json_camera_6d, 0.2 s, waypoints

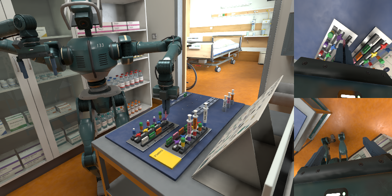R -471 -107 769, 7 93 37, -97 15 -19, 110. L 92 62 815, 7 92 38, 91 10 -40, 4. Base. Camera 465, -7 -93 -37
{"right": {"position": [-0.471, -0.107, 0.769], "rotation": [0.232, 0.346, -0.909, -0.970, 0.150, -0.190], "gripper": 0.110}, "left": {"position": [0.092, 0.062, 0.815], "rotation": [0.402, -0.376, 0.835, 0.913, 0.095, -0.396], "gripper": 0.004}, "base": [0.000, 0.000, 0.000]}

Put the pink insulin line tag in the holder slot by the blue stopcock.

{"right": {"position": [-0.471, -0.107, 0.769], "rotation": [0.232, 0.346, -0.909, -0.970, 0.150, -0.190], "gripper": 0.110}, "left": {"position": [0.083, 0.084, 0.792], "rotation": [0.604, -0.336, 0.723, 0.794, 0.177, -0.581], "gripper": 0.000}, "base": [0.000, 0.000, 0.000]}
